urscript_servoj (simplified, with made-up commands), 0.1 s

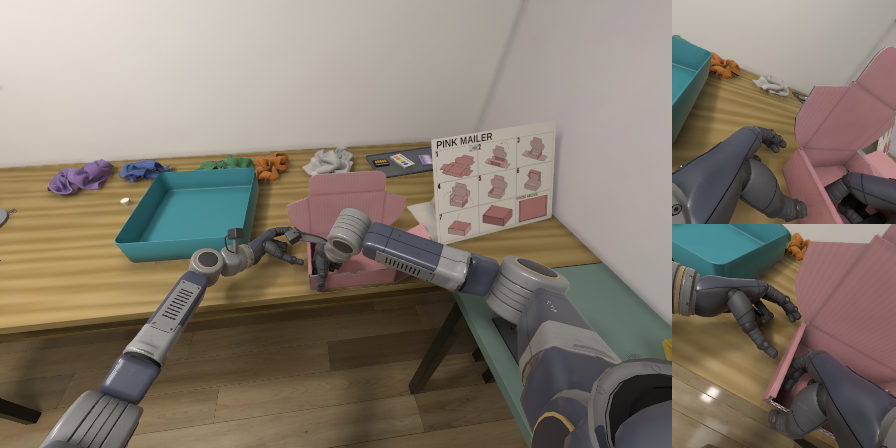R joints 30 63 -85 87 49 -72 66, 523 -46 23, -24 25 -94, 96 -5 -26, 34, tips 15 20 125, 23 69 125, 7 68 124, -10 40 65, -21 39 58. L joints 25 42 -55 57 96 -41 2, 619 -6 41, -11 -90 -43, -99 12 1, 80, tips 16 -1 125, 24 -96 125, 6 -97 125, -10 -41 66, -21 -39 60. Torso joints 537. Base. Head -10 43. Camera 114 -15 603, 71 -13 -69, -18 -98 0
right: servoj([0.5207, 1.0966, -1.4789, 1.5117, 0.8541, -1.2565, 1.1456])
right: rq_move(166)
right: set_thumb([0.015, 0.020, 0.125])
right: set_index([0.023, 0.069, 0.125])
right: set_middle([0.007, 0.068, 0.124])
right: set_ring([-0.010, 0.040, 0.065])
right: set_little([-0.021, 0.039, 0.058])
left: servoj([0.4363, 0.7274, -0.9532, 1.0033, 1.6836, -0.7078, 0.0366])
left: rq_move(41)
left: set_thumb([0.016, -0.001, 0.125])
left: set_index([0.024, -0.096, 0.125])
left: set_middle([0.006, -0.097, 0.125])
left: set_ring([-0.010, -0.041, 0.066])
left: set_little([-0.021, -0.039, 0.060])
set_torso([0.537])
set_base([0.000, 0.000, 0.0000])
set_head([-0.1812, 0.7580])

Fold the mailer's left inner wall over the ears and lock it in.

right: servoj([0.5169, 1.0894, -1.4842, 1.5008, 0.8650, -1.2545, 1.1362])
right: rq_move(168)
right: set_thumb([0.015, 0.022, 0.125])
right: set_middle([0.007, 0.070, 0.125])
left: servoj([0.5606, 0.6542, -1.0436, 1.1559, 1.5896, -0.6551, 0.1485])
left: rq_move(30)
left: set_thumb([0.015, 0.002, 0.125])
left: set_index([0.024, -0.097, 0.125])
left: set_little([-0.021, -0.040, 0.060])
set_head([-0.1825, 0.7583])
